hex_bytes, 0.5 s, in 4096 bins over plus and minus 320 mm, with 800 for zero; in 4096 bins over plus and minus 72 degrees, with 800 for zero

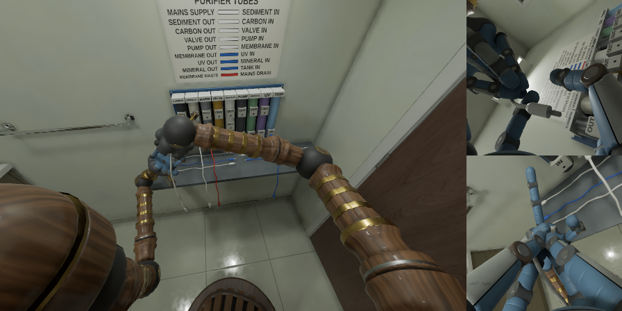R -251 424 505, -40 67 62, 18 73 -67, 5, tips 0 -8 183, 7 5 183, 0 17 175, -7 5 181. L -250 467 534, 73 -65 19, 64 76 15, 28, tips 0 24 179, 144 0 159, 0 -24 179, -145 0 158. Base. Head 15 44. Camera 1586, 0 70 72, 100 0 0

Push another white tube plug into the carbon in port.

7B47C17C9800800800FFF800800800800800800800800800800800800800800800800800800D7D80080080080A8077F7800800800800800800800800800800800
